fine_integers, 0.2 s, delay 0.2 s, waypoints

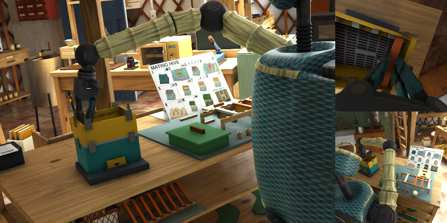R 694 404 209, 4 19 -98, 20 96 19, 17. Base. Camera -738 1053 654, 78 -55 -28, -60 -79 -10
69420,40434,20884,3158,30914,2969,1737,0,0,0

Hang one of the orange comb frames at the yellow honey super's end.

69420,40434,21484,3162,30914,2987,2852,-6,7,-2
